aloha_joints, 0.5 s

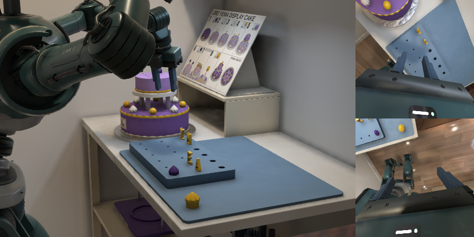R joints 128 69 -75 131 -43 115 -105, 231 -260 375, 0 0 -100, 0 -100 0, 110. L joints 103 39 -94 107 87 -96 110, 466 173 224, 19 18 -96, 67 -74 -1, 41. Torso joints 406. Base. Camera -88 -1372 557, 35 90 -26, 93 -36 -1
[1.802, 0.672, -1.649, 1.875, 1.514, -1.682, 1.920, 0.37, 2.227, 1.209, -1.315, 2.290, -0.757, 2.010, -1.837, 1.00, 0.406, 0.000, 0.000, 0.000]

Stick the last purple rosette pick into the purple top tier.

[1.713, 0.396, -1.692, 1.881, 1.440, -1.595, 2.066, 0.37, 2.229, 1.208, -1.314, 2.288, -0.755, 2.011, -1.837, 1.00, 0.405, 0.000, 0.000, 0.000]
